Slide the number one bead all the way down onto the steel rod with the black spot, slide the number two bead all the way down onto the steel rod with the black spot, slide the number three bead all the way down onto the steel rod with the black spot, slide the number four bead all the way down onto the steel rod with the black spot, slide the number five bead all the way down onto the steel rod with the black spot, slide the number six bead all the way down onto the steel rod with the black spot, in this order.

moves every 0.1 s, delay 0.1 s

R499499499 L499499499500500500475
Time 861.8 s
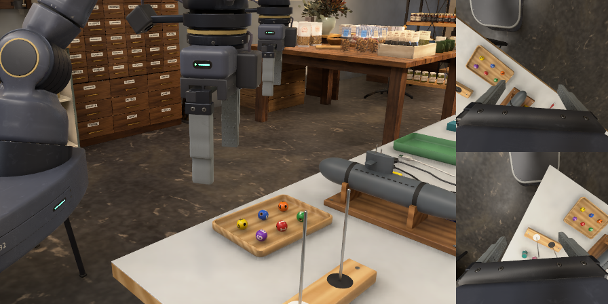C519 R503546368500600500523500597110e433460344 L528548477500600500523500597110e454461482

R497499496 L499502496
R493499491 L499506490500499499460
R488498483 L500513478499495496460
R483496475 L500520464499490491460
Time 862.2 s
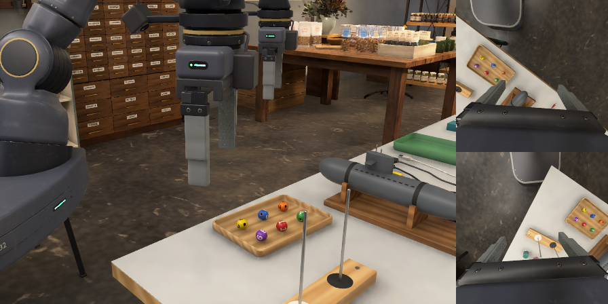C519 R501546365500600500523500597110e432459343 L528550475501600500522500598106e455461481

R480496469 L501525455499486487460
R478496467 L501526451498482484460
R478496468 L501525452499481483464
R478496469 L501525453500481483500
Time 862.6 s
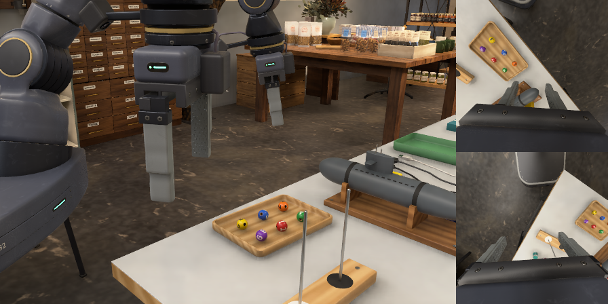C519 R493545353500600500523500597110e424456337 L529560457519598500500500600049e455460476

R482496473 L501525454501482484500
R487497480 L501525456502483485500
R492498489 L500526459504483485500
R496499495 L500527461504483485500
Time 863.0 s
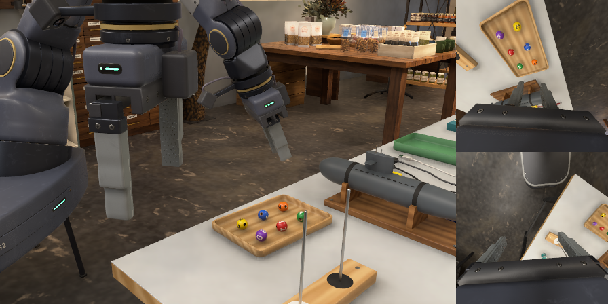C519 R487544343500600500523500597110e416455333 L530571438539591511475500597034e458459457

L500527465504485487500
L500528472504488490500
L500524482502492493500
L500518491501496496500
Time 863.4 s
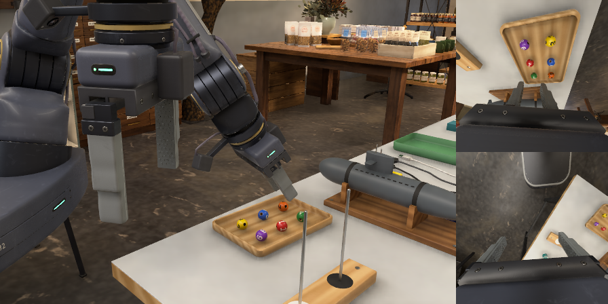C519 R487544342500600500523500597110e415455333 L530583424550583525456499590034e457469420

L500511497
hold
hold
hold
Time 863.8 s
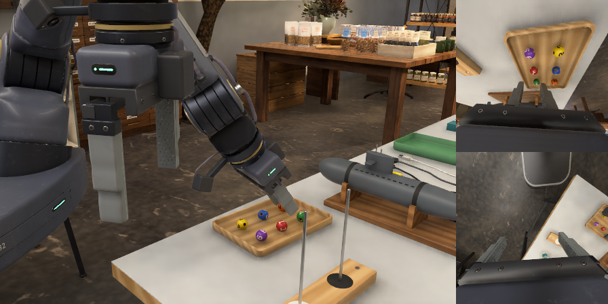C519 R487544342500600500523500597110e415455333 L531587423552581527454500589034e456475410

hold
hold
R498499502 L499499501
hold
hold
L499499501
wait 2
L499504501
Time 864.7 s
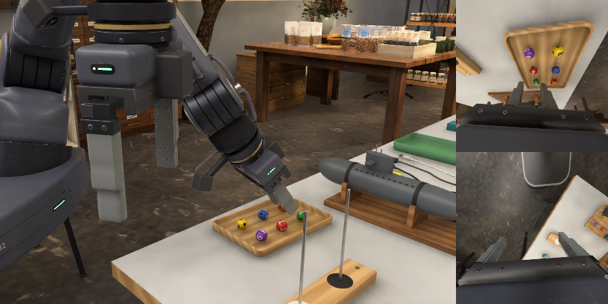C519 R486543342500600500523500597110e414455333 L530587423552581526454500589034e456474411

L499510502
L499517502499499501500
L500521502
L500520502
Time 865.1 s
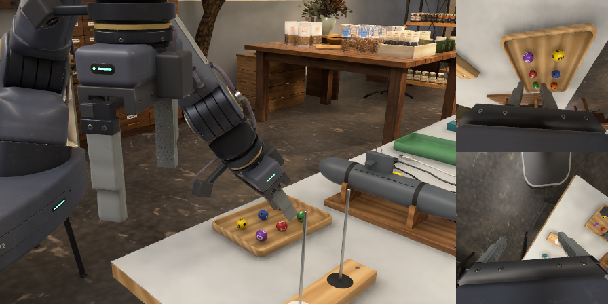C519 R486543342500600500523500597110e414455333 L530591423551582526454500589034e457477408

L499513502500500500482
L499507500
L499502500
hold
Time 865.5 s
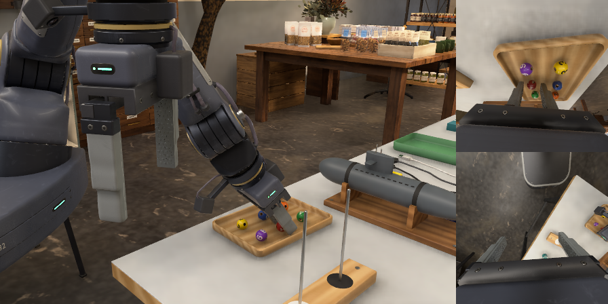C519 R486543342500600500523500597110e414455333 L530597423551582526454500589034e459483404

L499499501
hold
hold
L499494500500500500496
L499487500
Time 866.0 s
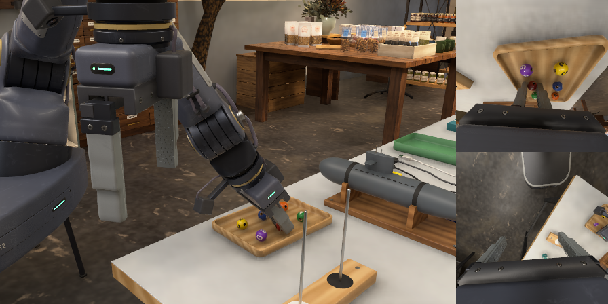C519 R486543342500600500523500597110e414455333 L530597423551582526454500589019e459483404

L500477498499496503500
L502467496497491509500
L503464494493485514500
L502469494490480518500
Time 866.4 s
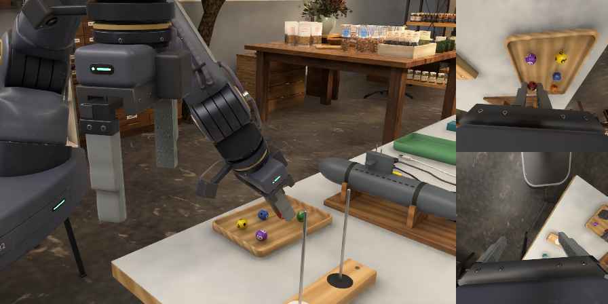C519 R486543342500600500523500597110e414455333 L531589422545585528449499586019e461474416

L501474491488478520500
L501477490486478520500
L502479488485477519500
L503479488484477517500
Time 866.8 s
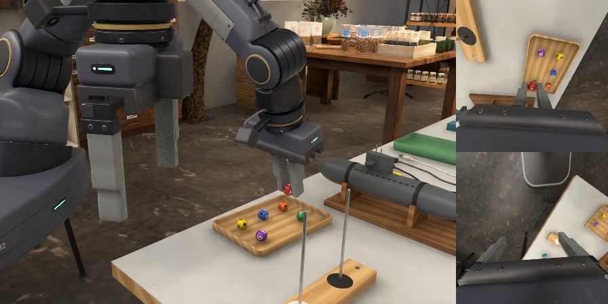C519 R486543342500600500523500597110e414455333 L532579419517596523429496570019e471472436

L503481486483477515500
L503481485481476514500
L503482484481476512500
L504483483480476510500
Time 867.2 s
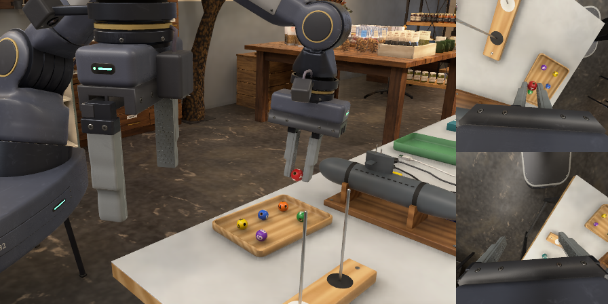C519 R486543342500600500523500597110e414455333 L533569413487599496409489541019e477476445

L505484482479476509500
L505485481479476507500
L505486481479476505500
L505487479478475504500
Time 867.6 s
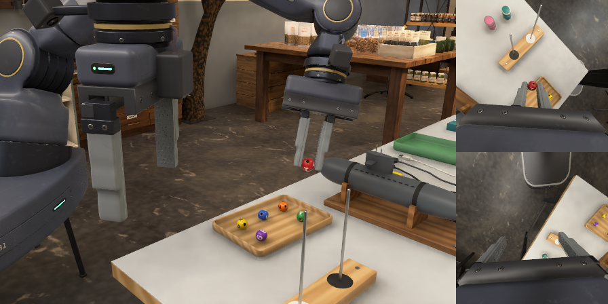C519 R486543342500600500523500597110e414455333 L535563406481592467402485515019e480477454

L507488479478475502500
L507490479479476501500
L507490477478475499500
L507492477478475497500
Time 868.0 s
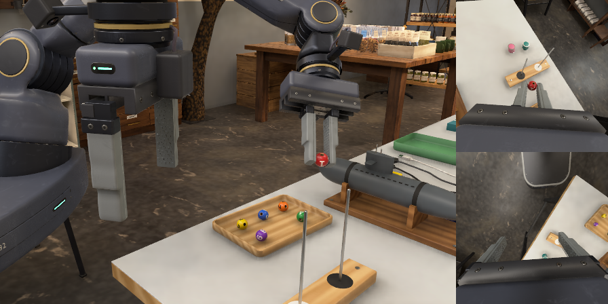C519 R486543342500600500523500597110e414455333 L539558396497574433404479482019e478476463

L508494476481476496500
L510496474485480496500e509517524
L508498475490486497500e512519516
L506499482495493498500e510514505
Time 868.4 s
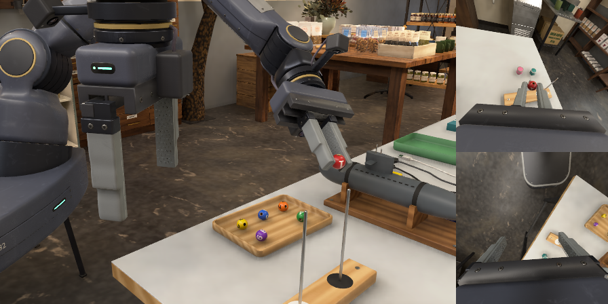C519 R486543342500600500523500597110e414455333 L543555386525553419413475458019e478478473

L502499489e506507497
L500500495e503503497
Le501501498
hold
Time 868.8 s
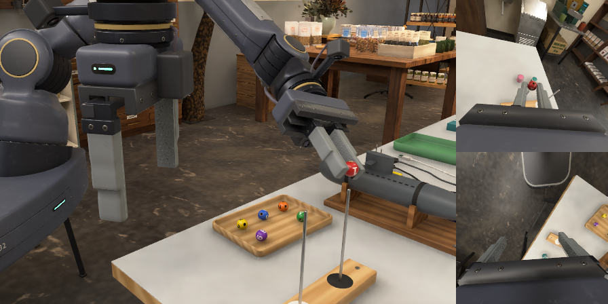C519 R486543342500600500523500597110e414455333 L545555380531549418415474453019e481482474

hold
L499501500
L499504500
L499507500500500501500
L499509499
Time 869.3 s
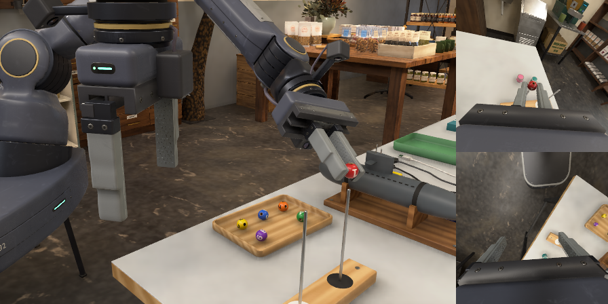C519 R486543342500600500523500597110e414455333 L544556380530549418415474453019e481482474

L499510499
L499510500
L499510501
L499511500
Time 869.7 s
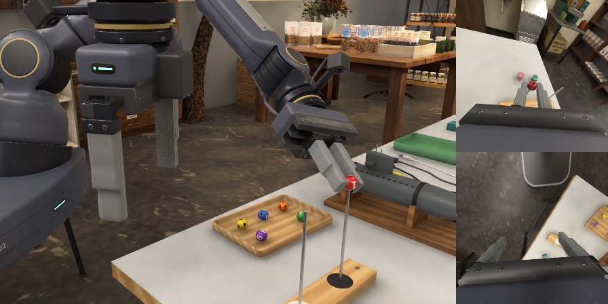C519 R486543342500600500523500597110e414455333 L545560380530549418416474453019e483485474

L499516500
L499521500
L499528500
L499532501
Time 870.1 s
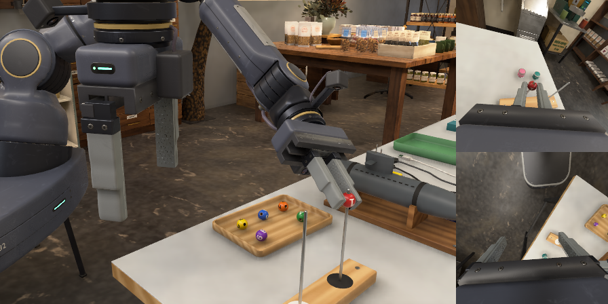C519 R486543342500600500523500597110e414455333 L544567380530549418416474453019e487491476

L499535501
L499535500
L499532500
L499528501500499500515
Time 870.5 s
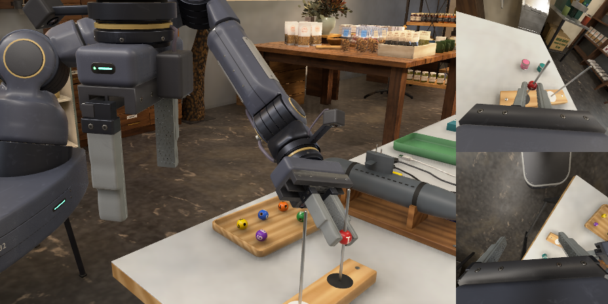C519 R486543342500600500523500597110e414455333 L544582380530549418416474453019e492505479

L499520500
L499513500500500500500
L499505500
hold
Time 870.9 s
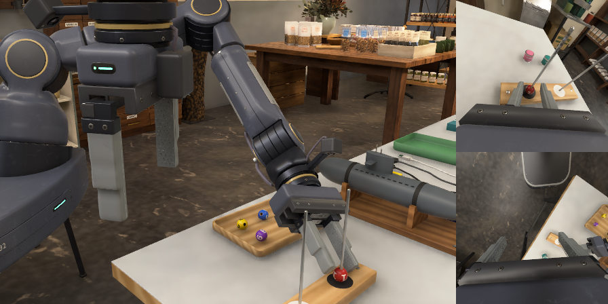C519 R486543342500600500523500597110e414455333 L545590380530549418416473453034e494514481

hold
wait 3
L498499501
L496498507
L494495515501500500500
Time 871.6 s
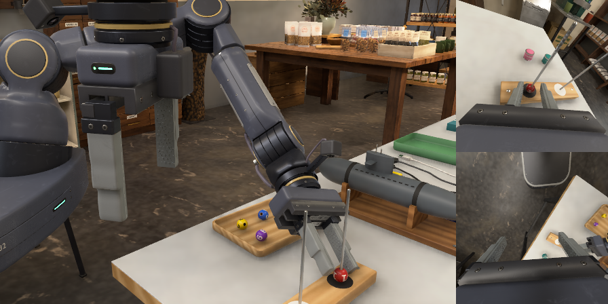C519 R486543342500600500523500597110e414455333 L544591380530549418416473453034e494515481

L491489528505501501500
L487485536510503503500
L487485539517506505500
L489486541523507506500
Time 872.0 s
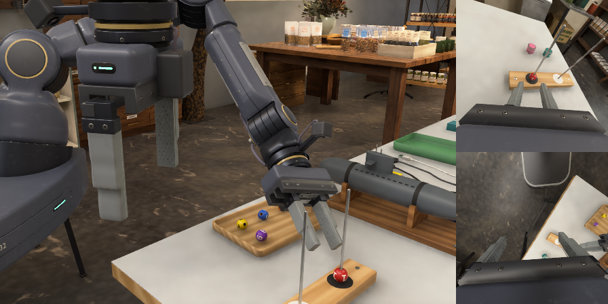C519 R486543343500600500523500597110e414455333 L541588390528555421415475453034e490503483

L491488543527507507500
L490490548530506508500
L490492551532505508500
L491494553533505508500
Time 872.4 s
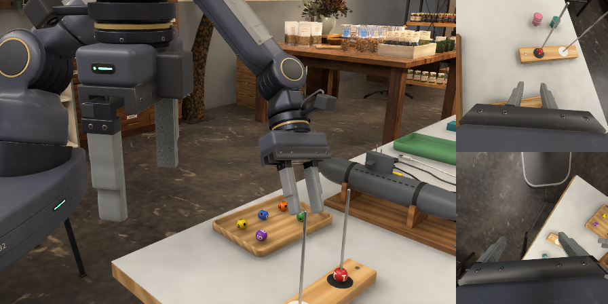C519 R486543342500600500523500597110e414455333 L536583411513584448413485454034e480478462

L491498554533505508500
L491501553533504508500
L492506548529502507500
L493510542524501505500
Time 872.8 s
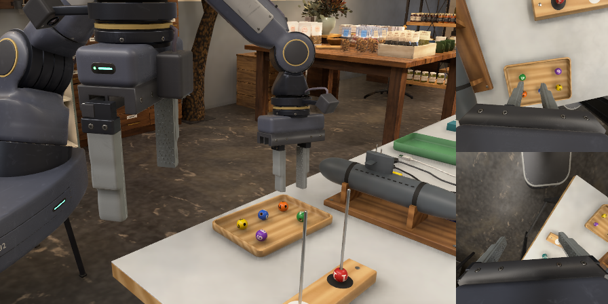C519 R486543342500600500523500597110e414455333 L533583432501599489411496455034e474472446

L495512528514501503500
L497512515
L498507505502500500500
hold
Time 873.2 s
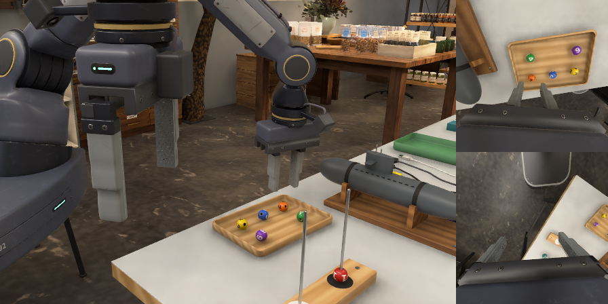C519 R486543342500600500523500597110e414455333 L531588442497600506411500455034e475476438

hold
hold
L500507501
L500514501
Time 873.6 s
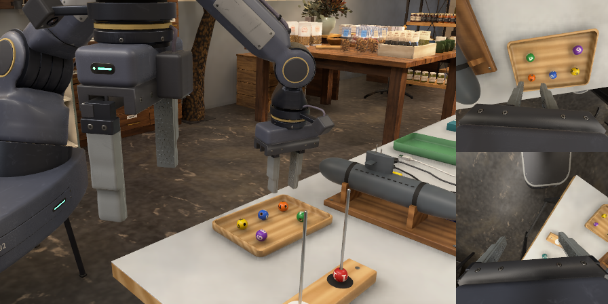C519 R486543342500600500523500597110e414455333 L531588442497600506411500455034e475476438

L500520501
L500521500
L499518500
L499511501500500500482
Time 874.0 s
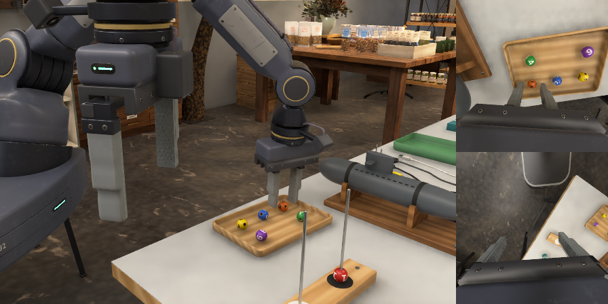C519 R486543342500600500523500597110e414455333 L531597442497600507411500455034e479480437

L499505501
hold
hold
hold
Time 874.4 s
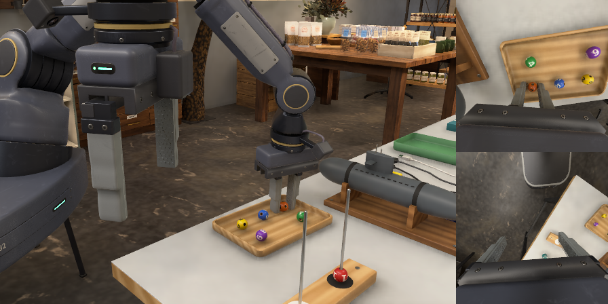C519 R486543342500600500523500597110e414455333 L532599442497600507411500455020e480482436

hold
L499498500
L499492499500500500496
L500484498
L501471494497501499500
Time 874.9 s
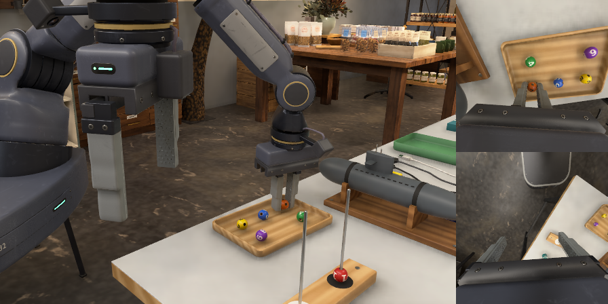C519 R486543342500600500523500597110e414455333 L531598442497600507411500455019e480482436

L502461489494501497500
L503454480487502493500
L505454472480504491500
L507455464475504489500
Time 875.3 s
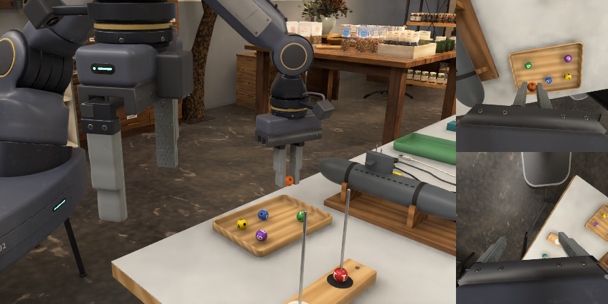C519 R486543342500600500523500597110e414455333 L533583437501600498410500456019e473472441

L509459459473504489500
L509465454473505489500
L510469450473505489500
L510474447473504490500
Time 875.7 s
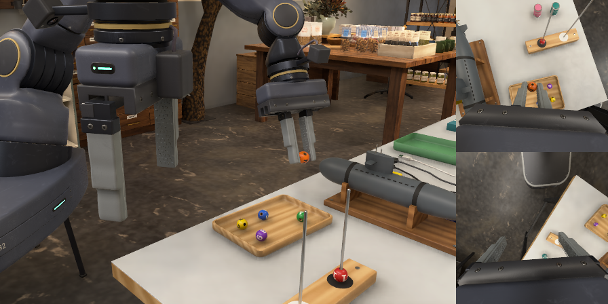C519 R486543342500600500523500597110e414455333 L536566421515591461407500462019e467465457

L511477445472504490500
L511483445473504490500
L511487446474504491500
L510492452480503494500
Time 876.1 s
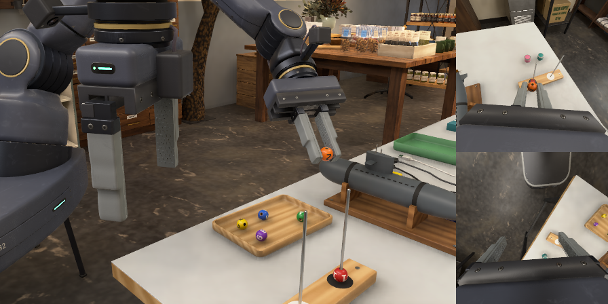C519 R486543342500600500523500597110e414455333 L541556395524564427405500469019e471469467

L508496461487502496500
L505499472
L503501483
L500500492499500500500
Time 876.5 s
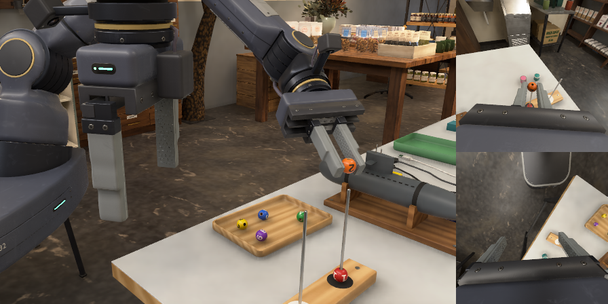C519 R486543342500600500523500597110e414455333 L545555381525551417404500472019e479479468

L499500498
hold
hold
L499503500
L499506500500500501500
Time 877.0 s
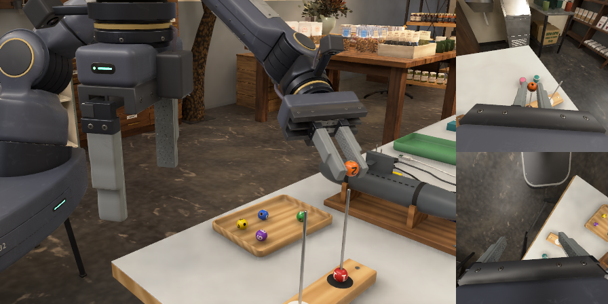C519 R486543342500600500523500597110e414455333 L545555380524550417404500472019e480479468

L499510500
L499511500500500501500
L498511499500500501500
L499511500
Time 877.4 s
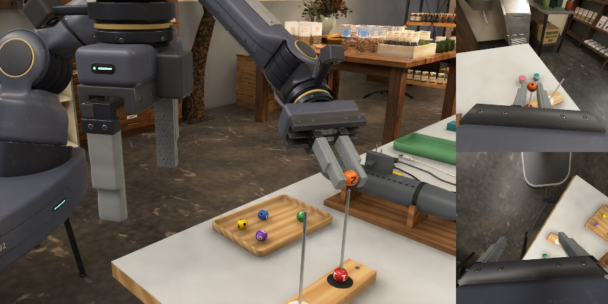C519 R486543342500600500523500597110e414455333 L545558380524550417404499472019e482482468

L499513500
L499517500
L499524500
L499531501
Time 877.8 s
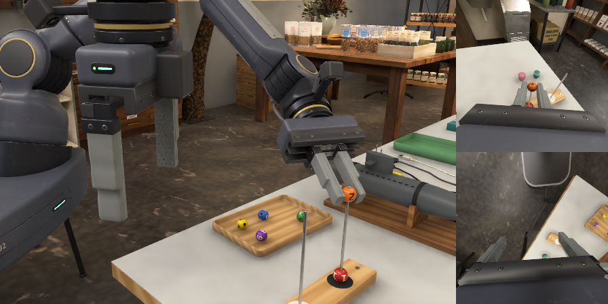C519 R486543342500600500523500597110e414455333 L545565379524550417404498472019e485486468

L499537501
L499537500
L499535500e513532508
L499530501500499500515e511529506
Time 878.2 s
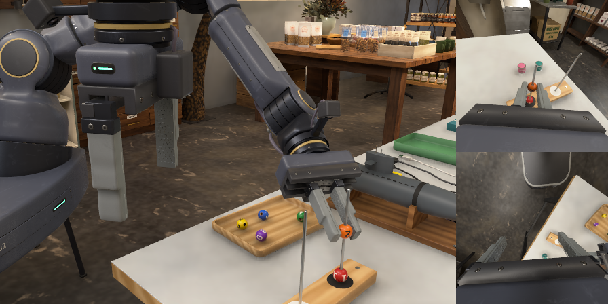C519 R486543342500600500523500597110e414455333 L545579379523550417404498472019e491497470

L499521501e507520503
L499512500500500500500e504512500
L499505500
hold
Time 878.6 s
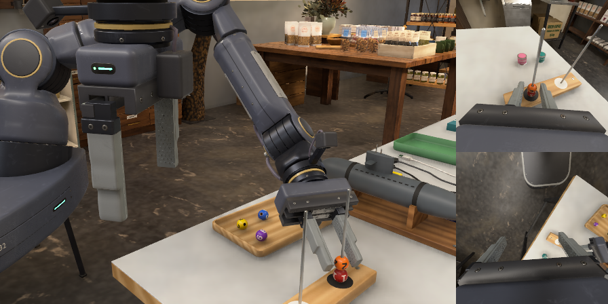C519 R486543342500600500523500597110e414455333 L545589379524550417404498471034e494506472

hold
hold
hold
L497498507
L494497515501500500500
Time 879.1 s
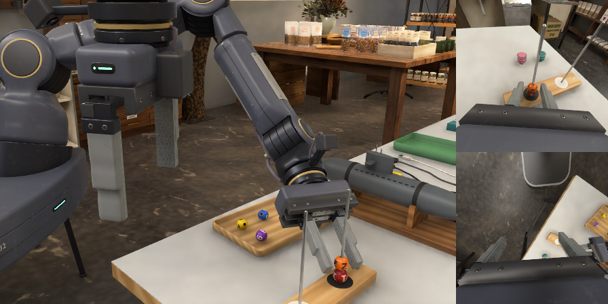C519 R486543342500600500523500597110e414455333 L545590380524550417404498471034e494506472

L488495528506499502500
L482493536513498504500
L478493537520497506500
L476495534526497508500
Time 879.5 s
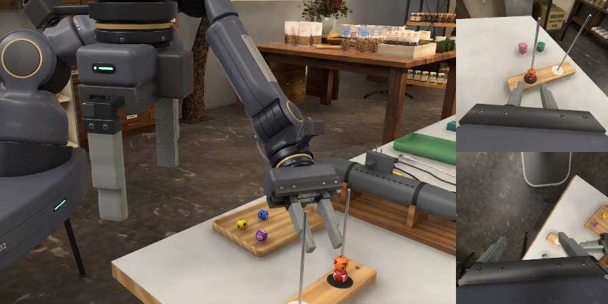C519 R486543343500600500523500597110e414455333 L540588392523561424405498469034e490497475

L475496531528496509500
L475496530527495509500
L474498531527495510500
L473499531528496510500
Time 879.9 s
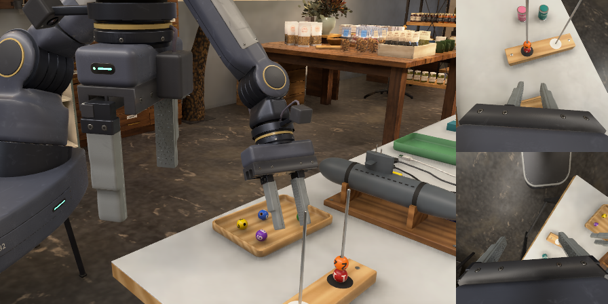C519 R486543342500600500523500597110e414455333 L529587404517586453407498463034e477475454

L472499531529496511500
L472500531529495512500
L473501530525495511500
L475501527521496509500
